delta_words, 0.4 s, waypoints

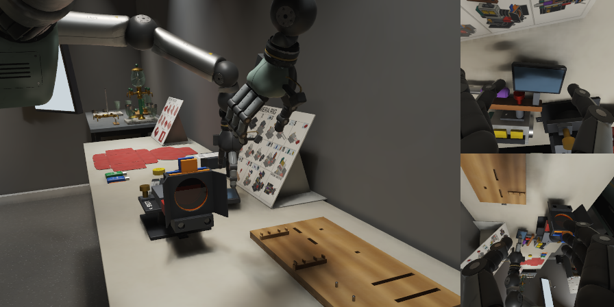R 52 128 821, -24 88 41, -86 0 -50, 80, tips 0 -50 145, 23 48 147, 0 48 147, -23 48 146. L -14 339 1225, -5 100 -1, 11 0 -99, 100, tips 0 59 145, 23 -103 129, 0 -58 147, -23 -103 129. Base. Camera 406, -1 21 98, 100 5 0

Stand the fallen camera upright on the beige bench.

R right 0 tipaway 0 close 1t500500500i500500500m500500500r500499500 L right 9 down 6 near 3 tipright 2 open 1t500500500i500500500m500500500r500499499 B500500500
